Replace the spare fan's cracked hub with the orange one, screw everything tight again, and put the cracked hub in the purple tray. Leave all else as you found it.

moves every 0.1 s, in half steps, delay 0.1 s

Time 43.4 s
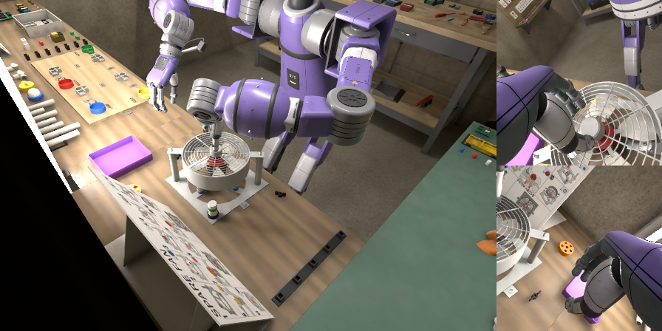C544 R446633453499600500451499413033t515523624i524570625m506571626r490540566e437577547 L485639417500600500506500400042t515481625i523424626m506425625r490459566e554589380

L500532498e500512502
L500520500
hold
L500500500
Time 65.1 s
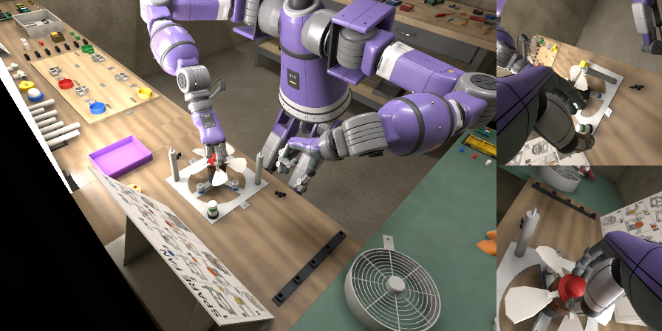C544 R484653418500600501538501407032t514523624i524570626m506571626r490540566e438577498 L532633379463591483543500410039t515480624i524426625m506426625r490460566e625584391

R500500498500582500500
R500500496498594500500
R500500498500608500500e523538445
R500500498500614500500
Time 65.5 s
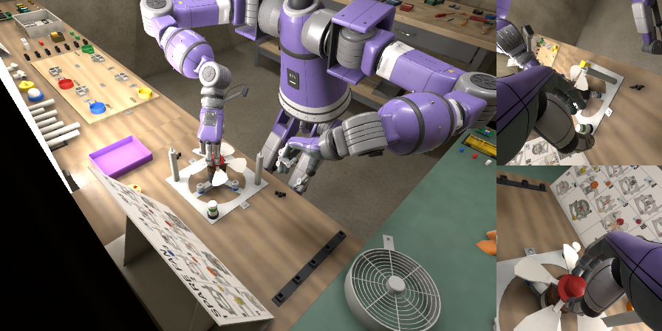C544 R484653418501600501467501406032t514523624i524570626m506571626r490540566e440587493 L532633379463591483543500410039t515480624i524426625m506426625r490460566e625584391

R500500498500614502500t501501500i500498500m500499500e550530411
R500502500502614502500t501505500i500494500m500494500
R502502500502614500500e562520415
R502502502502616500500t500501500i500494500m500494500e566486417
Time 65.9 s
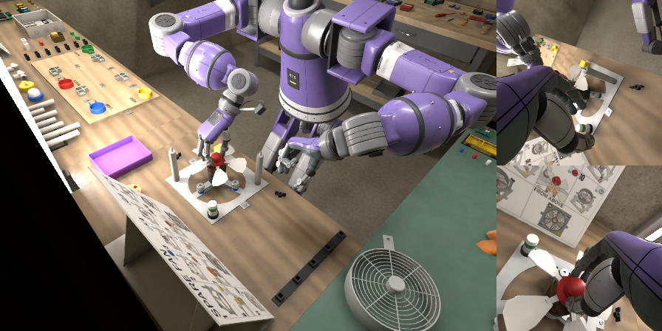C544 R484653418501600500413500451028t515525625i524567626m506568626r490540566e447592480 L532633379463591483543500410039t515480624i524426625m506426625r490460566e625584391

R502500500504614500500t501511497i499494498m500495498e568454423
R502500500504588502500t503531489i498485495m499487494r500500497
R500500500502542502500t507547476i496477490m499479489
Rt508548473i496475489m499477487r500500497e502526500
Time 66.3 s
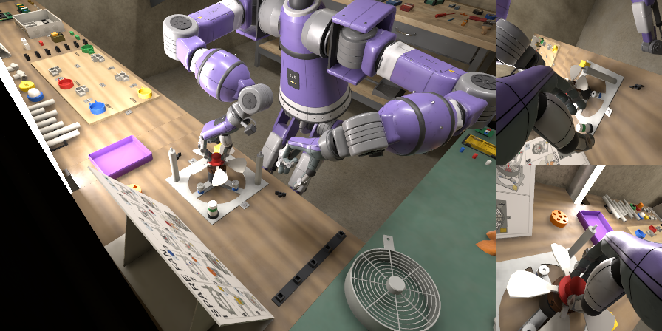C544 R484653417500600500402500518021t514528624i524564625m506564625r490541564e459588466 L533633379463591483543500410039t515480624i524426625m506426625r490460566e625584391

R498498502500498500500t508546476m499477489r500500497
R498498502500494500500t507540480i497478491m500480490r500500497
R498498502500468500500t504535485i498480493m506489495
R498498500500428500500t501528489i499484495m506493497r500500497
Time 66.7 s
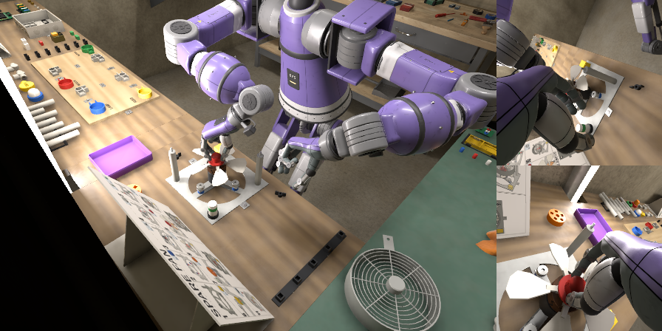C544 R485653418500600500401500516019t517529624i523565626m502560624r490541561e460591466 L533633379463591483543500410039t515480624i524426625m506426625r490460566e625584391

R496500494498398500500t497520493i499487496m503495498
R498500494498384500500t497515496i498489497m502497499r500501497
R500498496498382498500t499511498i498492498m502498500e442460575
R500498498498382498500t502509498i498494498m501499500r500501498
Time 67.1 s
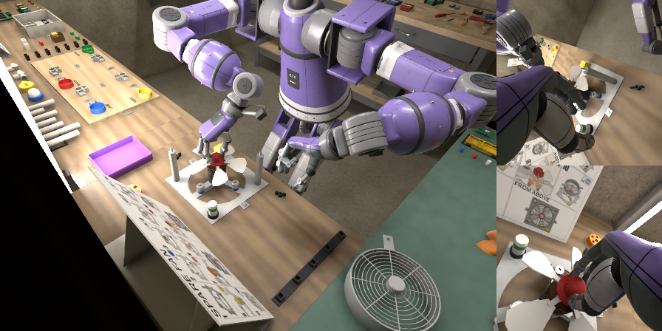C544 R484653418500600500421500439022t512527624i524564626m506564625r490541557e448583479 L532633379463591483543500410039t515480624i524426625m506426625r490460566e625584391

R502500500498382500500i498494498r500501499e448468587
R502500500500384500500
R502498502500390500500t502514497i499492498m500496499r499501500e473462563
R502500502500402498500t502521494i498487497m500491497
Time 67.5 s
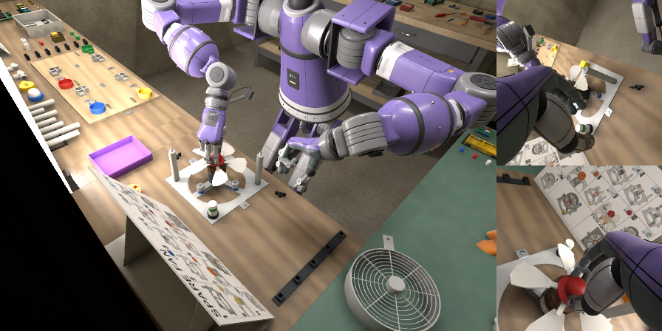C544 R484653418499600501482501402023t514527624i524565626m506565625r490542556e441578491 L532633379463591483543500410039t515480624i524426625m506426625r490460566e625584391

R502500502500412498500t503530489i498482494m499486494e504440510
R502498502498430498500t503527490m499487494
R500498500498446500500t503524492i497484495m500488495
R500498500498454500500t503521493i497486495m500490496e506494492
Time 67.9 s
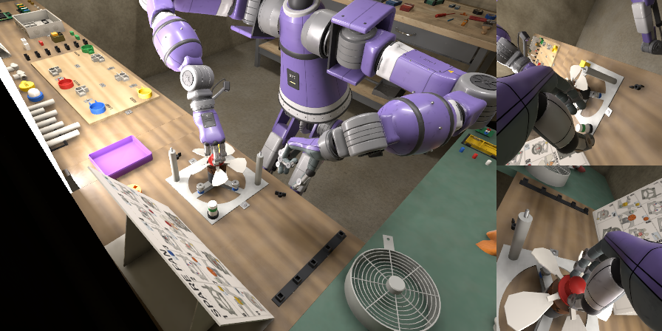C544 R484653418500600500538500408021t514529624i525564626m505564625r489543556e441568495 L532633379463591483543500410039t515480624i524426625m506426625r490460566e625584391

R500498500500456500500t503519494i497488496m501492497
R500498500500456500500t501516495i498489496m500493497r500500499e479576519
R500498500500444500500t501515496i498490497m500494498e481602517
R500498502500426500500t501514496e494614500
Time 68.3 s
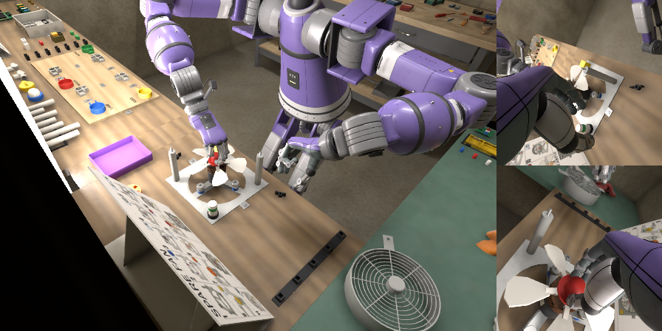C544 R484653418500600500566501425022t515528624i524565626m506564625r489543556e440573495 L532633379463591483543500410039t515480624i524426625m506426625r490460566e625584391

R498498502500410500500t501515496i498489497
R498500502498396500500t501516495i498488496m500493497
R498500504498386500500t501517495i498487496m500492497
R498500504500384500500e556510409
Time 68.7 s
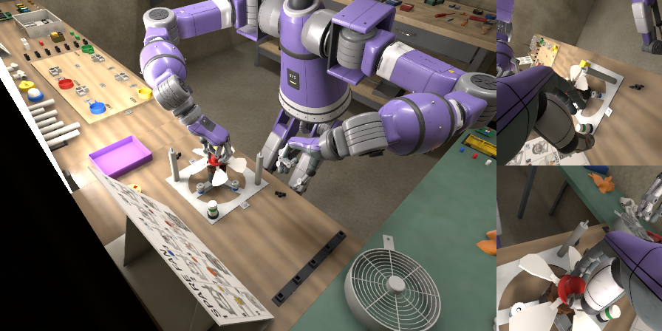C544 R484653418500600500600500493022t515528624i523565626m506565626r489543555e444593486 L533633379463591483543500410039t515480624i524426625m506426625r490460566e625584391

R498500504500384502500t501520494i498486496m500490496
R498500502500382502500t502521493i498485495
R496500502500384502500e574488420
R496500502500382502500t503520494i498486496
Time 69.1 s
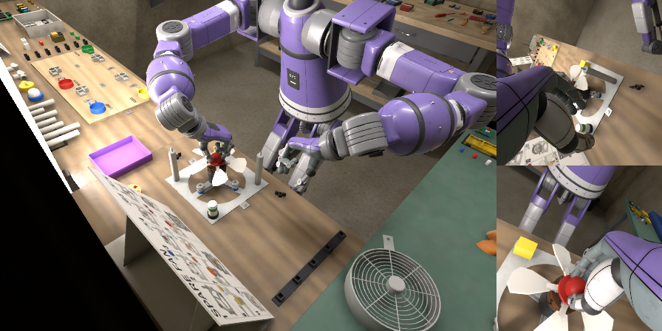C544 R484652418501600500580499560021t514528624i523565626m506564625r489543555e454593472 L533633379463591483543500410039t515480624i524426625m506426625r490460566e625584391

R496500502500394502500t502514496i499491497m500493497
R498500502500436502500t501504499i500497499m500498499
R500500500t500499500i500501500m500501500
R500500500500502502500i500502500m500502500
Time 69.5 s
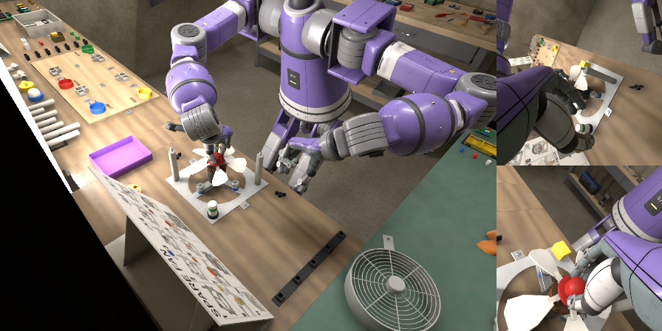C544 R484652418500600500532500595023t514527624i524565625m505564625r489543555e465591462 L533633379463591483543500410039t515480624i524426625m506426625r490460566e625584391

R498500500500518500500t500499500i500503500m500503500
R500500500500554500500t500499500i500503500m500503500e473500521
R500500500500592500500t500496500i500504500m500504500
R498500500500610500500e435508561
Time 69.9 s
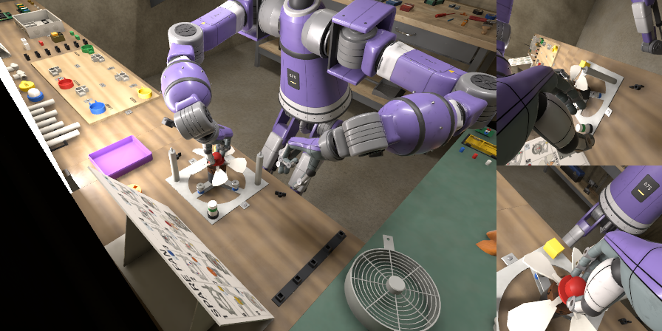C544 R484652418499600500555500583028t513525624i524568626m505568625r489543555e463592463 L533633379463591483543500410039t515480624i524426625m506426625r490460566e625584391

R498500500500616498500t501498500r500499503
R500498500500618498500t501500500r500499505e424502590
R500498500500616498500m501500500r501498507
R500498500500616498500t501501500e439488597
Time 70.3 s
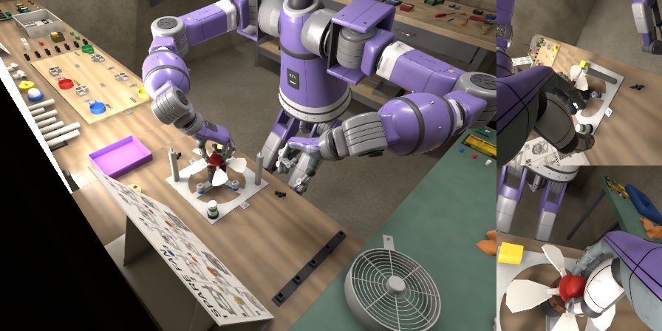C544 R484653418499600501599501517033t514522624i524570626m505570625r489542559e450593477 L532633379463591483543500410039t515480624i524426625m506426625r490460566e625584391

R502498500498614498500r500499505
R502498500498604498500e463460572
R502498500498592498500e476442547
R502498500498582498500r500500501
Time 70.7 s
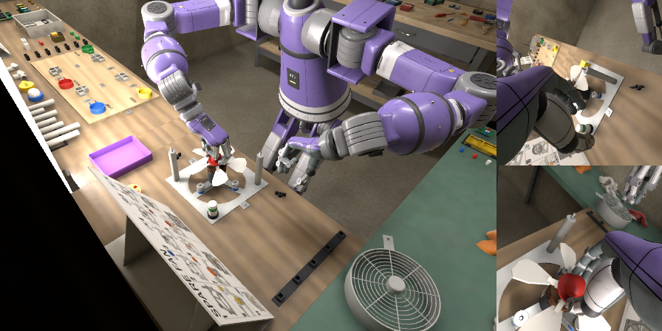C544 R484653417499600501577501437032t515523624i524571626m506570625r490540565e438585496 L532633379463591483543500410039t515480624i524426625m506426625r490460566e625584391

R502500502500572498500
R502498502500564498500e498470510
R502500502500564498500r500500501
R502500502500572498500
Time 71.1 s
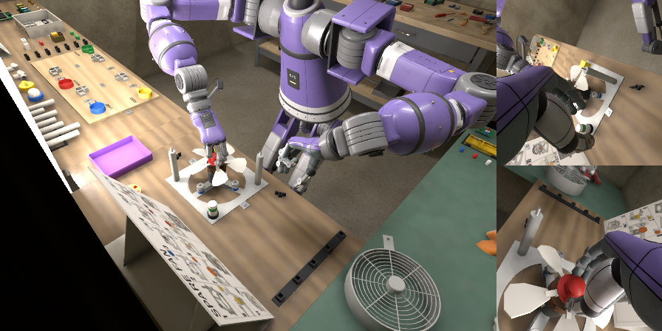C544 R484653418499600501544501410032t515523624i524571626m506570625r490540565e438577498 L533633379463591483543500410039t515480624i524426625m506426625r490460566e625584391

R500500500500580500500
R500498498500588500500
R500498496500600500500
R500500496500612500500e531536432
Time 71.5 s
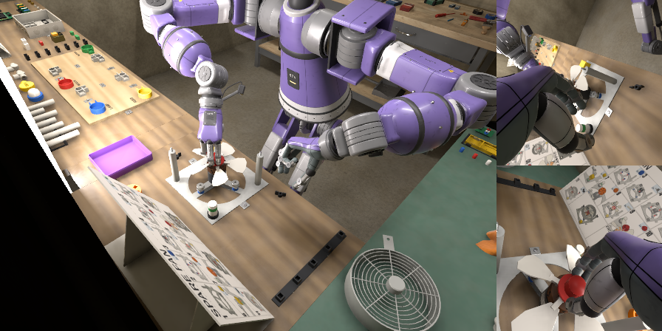C544 R484652418500600501487501401032t515523624i524571626m506570625r490540566e438583498 L532633379463591483543500410039t515480624i524426625m506426625r490460566e625584391

R500500498500614500500
R500500498500616502500t500503500i500496500m500497500e554530411
R500504500502614502500t500505500i500494500m500495500e560530413
R502502502502616500500m500495500e566504415
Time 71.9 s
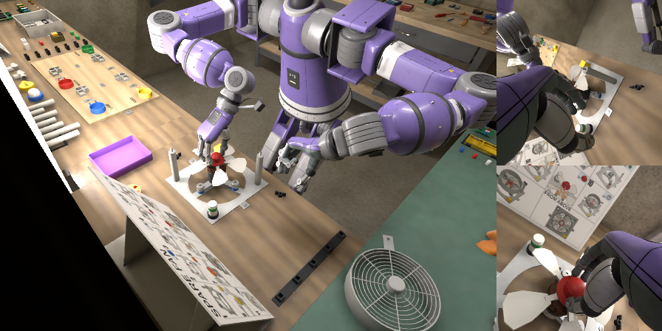C544 R484652417501600499418500442030t515524624i524569626m506569625r490540566e446591483 L532633379463591483543500410039t515480624i524426625m506426625r490460566e625584391

R502502502504614500500t501500500i500495500m500495500e566470419
R502500500504606502500t502512497i499495498m500495498r500500499e563452431
R502500500502566502500t504531488i498485494m499487493r500500497
Rt507548475i496477490m499479489e515486485
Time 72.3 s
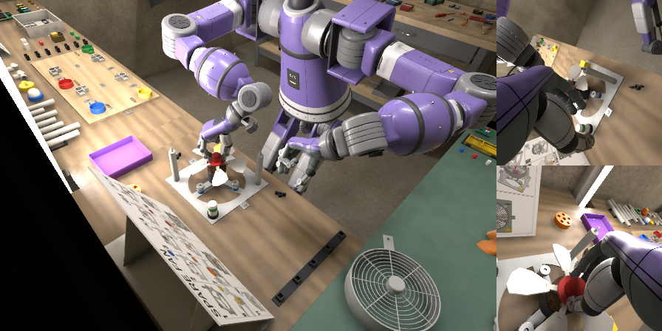C544 R484653418500600500401500517022t513527624i524565625m506565625r490540565e460587465 L533633379463591483543500410039t515480624i524426625m506426625r490460566e625584391

Rt508548473i496475489m499477488r500500497
Rt508548473i496474489m498477488r500500497
Rt508546475
R498498500500496500500t507540480i498478492m497480491r500500497
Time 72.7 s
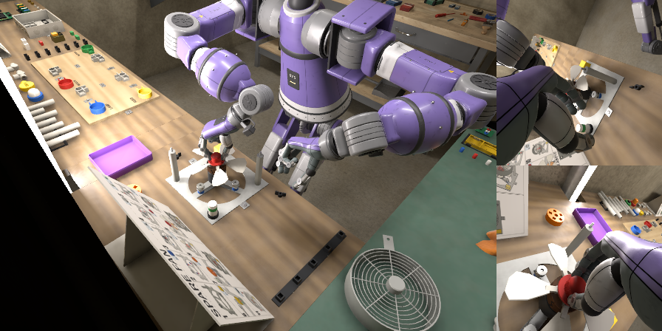C544 R484653418500600500402500519021t513528624i522564625m510565625r490540562e460586465 L532633379463591483543500410039t515480624i524426625m506426625r490460566e625584391

R500498498500484500500t507535485i499483494m494484492r500501497
R500498498500448500500t507527490i499487496m495487495
R500498498500412500500t506519495i499491498m497491497r500501497e462466538
R498498498498392500500t506510498i499495499m499496499
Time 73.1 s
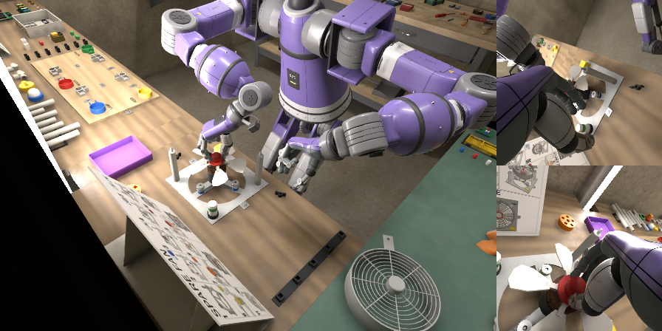C544 R484653418500600500400500494021t513528624i524564625m507564625r490541558e458584467 L533633379463591483543500410039t515480624i524426625m506426625r490460566e625584391

R500498498498386500500t504509498i499495499r500501497e443460567
R500498498500386500500t501509498i499496499m500498499
R502498500500384500500t499512497i499495498r500501499e446470583
R500498500500384498500t500518495i499491497m500494497
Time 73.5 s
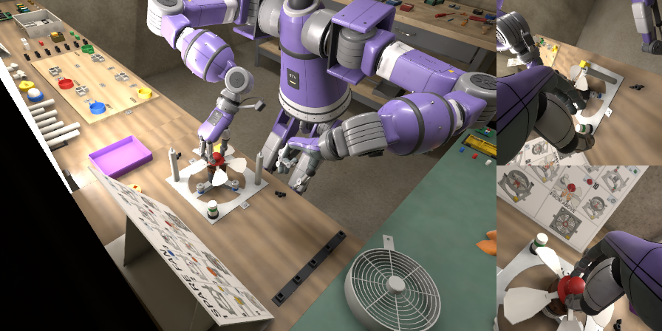C544 R484652418499600500436500423023t517526624i524565626m506564625r490542555e448577479 L532633379463591483543500410039t515480624i524426625m506426625r490460566e625584391

R500500500500384498500t501526491i498487496m500490496r500501501e467466572
R502500502500392498500t501530488i498484494m500487494
R504500502500398498500t501532487i497483494m500486494e511428511
R504498500498424498500t501530488
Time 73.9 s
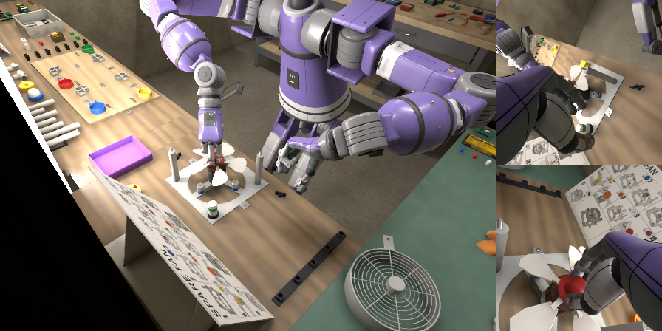C544 R484653418499600501510501401020t516529624i525565625m505564625r490543556e441570493 L532633379463591483543500410039t515480624i524426625m506426625r490460566e625584391

R502498500498452498500
R502498502500470498500t502528489i498485495m500487494e538444466
R500498498500478500500t502525491i498486496m500488495r500500499
R500498498500480502500t502523492i498487496e498504498
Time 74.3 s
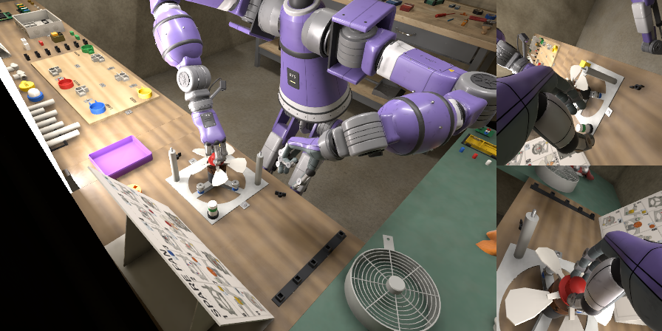C544 R484653418500600500545500411020t515529624i525564625m505564625r490543556e448554488 L532633379463591483543500410039t515480624i524426625m506426625r490460566e625584391

R502498498500476500500t501522493m500489496e477536515
R502498500500474500500t500520493i498489496m500491496
R500498500500474500500t500519494i498490497m500492497
R500498500500476500500t500518494
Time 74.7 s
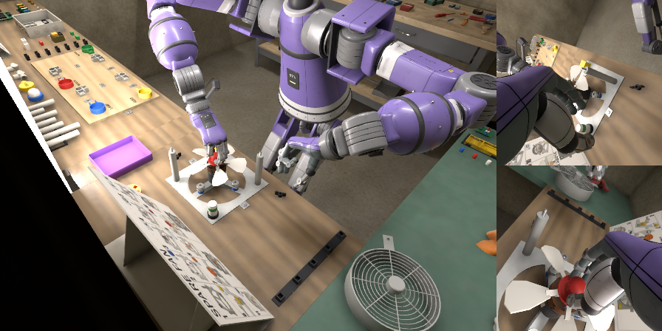C544 R484653418500600500558500419021t515528624i524564625m505564625r490543555e445560490 L532633379463591483543500410039t515480624i524426625m506426625r490460566e625584391

R500498500500470500500
R500498500500444500500t499519494e481598511
R498498500500420500500t500522493i498488496m501491496
R496498502498402500500t500524492i498487496m501489496
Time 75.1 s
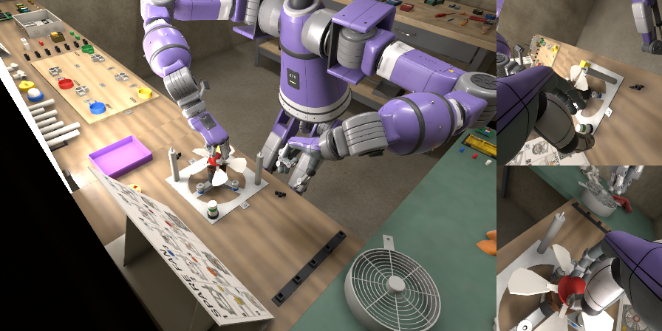C544 R485653418500600501581501441021t515528624i524564625m505564625r490543555e440576494 L532633379463591483543500410039t515480624i524426625m506426625r490460566e625584391

R498498502498390500500m500488495
R498500502500384500500e550528413
R498500502500382502500t501521493
R498500502500384502500i497487496m500488495e570502410
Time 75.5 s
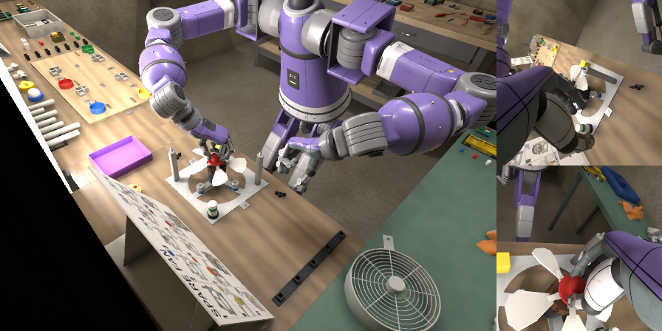C544 R484652418501600500597500525021t513529624i525564625m506565625r490543555e449589478 L532633379463591483543500410039t515480624i524426625m506426625r490460566e625585391

R498500502500384502500t502520493i497488496
R498500502500384502500
R498500502500384502500t502518494i498489496m500490496
R498500500500420502500t501509498i500495499m500496499e541508470
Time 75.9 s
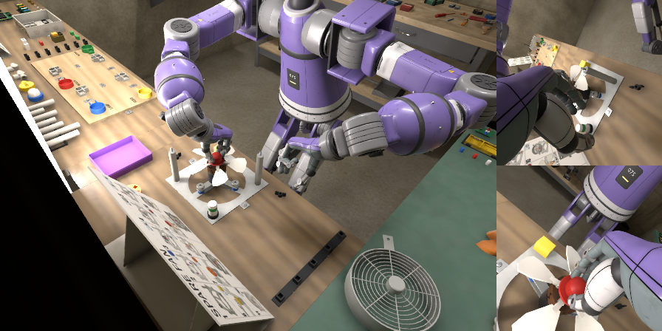C544 R484652418501600500554500584021t513528624i523564625m506565625r490543555e460590465 L532633379463591483543500410039t515480624i524426625m506426625r490460566e625584391

R500500500t500501500i500501500m500501500
R500500500500498500500t500499500i500502500m500502500
R500500500500506500500i500502500m500502500
R502500500500538500500t500499500i500503500m500503500
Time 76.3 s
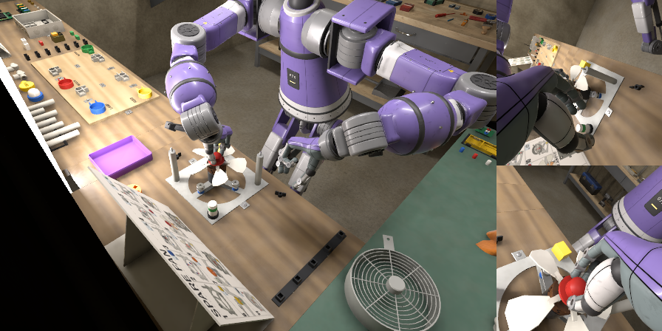C544 R484652418500600500533500594025t513526624i524566625m506567625r490543555e465591461 L532633379463591483543500410039t515480624i524426625m506426625r490460566e625584391

R500500500500580500500t500497500i500504500m500504500
R498500500500606500500m500503500e439512555
R498500502500612500500i500503500r500500501
R500498500500618500500t501499500i500501500r500498505e426504584
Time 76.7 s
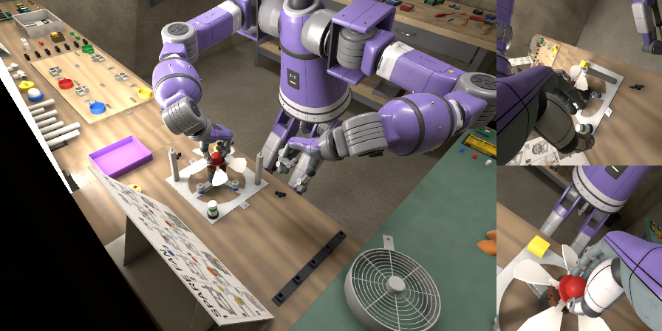C544 R484652418499600500584501554032t513523624i524570625m506570625r490543555e455593471 L532633379463591483543500410039t515480624i524426625m506426625r490460566e625584391

R500498500500618498500r500499505
R500498500500616498500t501500500m501500500r500499505e437492595
R500500500500614498500t501500500r500499505
R500496500498608498500e458470580
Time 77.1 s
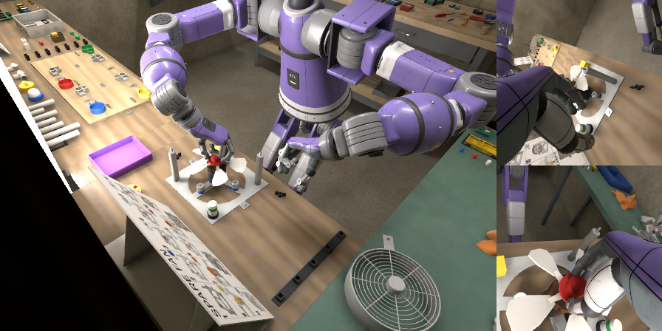C544 R484653418499600501599501484032t514523624i524570625m506570625r490542561e444593485 L532633379463591483543500410039t515480624i524426625m506426625r490460566e625584391

R500498500498596498500r500499504e471450558
R500498500498588498500
R502500500500578498500
R504498502500570498500e497466514
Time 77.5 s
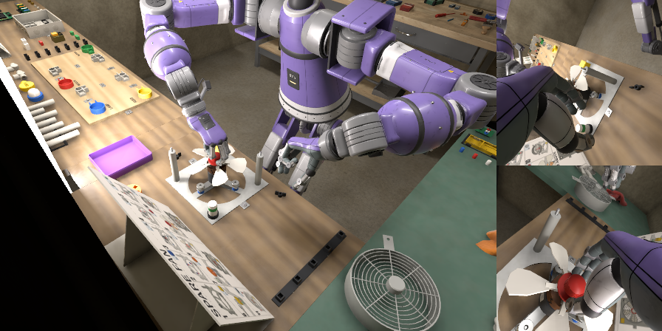C544 R484652418499600501566501425032t514523624i524570625m507570625r490541565e438584498 L532633379463591483543500410039t515480624i524426625m506426625r490460566e625584391

R502500502500568498500e497496512
R502500500500572498500
R500500500500578500500
R500498498500586500500
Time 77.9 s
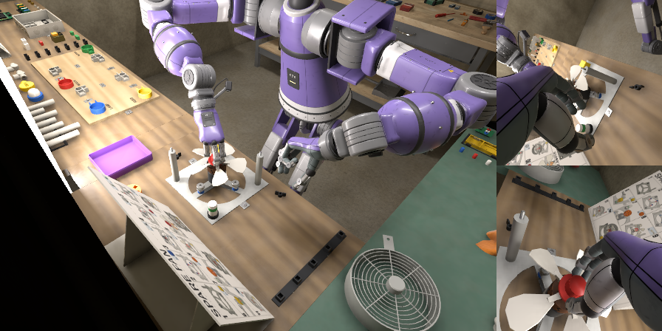C544 R484652418500600501522501402032t514523624i524570625m507570625r490541566e437581500 L532633379463591483543500410039t515480624i524426625m506426625r490460566e625584391

R500500496500598500500
R500500496500608500500e529534435
R500500498500616502500
R500500500500616502500t501502500i500498500m500498500e552530411
